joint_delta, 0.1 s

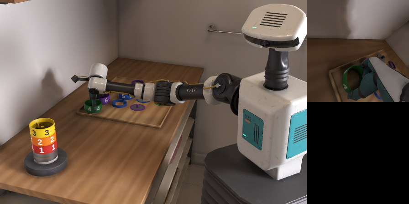R joints 31 64 57 22 -83 71, 352 -803 838, 0 1 -100, -17 -99 -1, 54, tips 15 -1 125, 15 93 127, 7 44 69, -10 40 61, -21 40 56. Torso joints 227. Base. Camera 784 639 1543, -42 -80 -42, -89 45 4

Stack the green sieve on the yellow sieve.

R505502502500495497485t501522501i501481501m500500497r500500497l500499499 B500500500
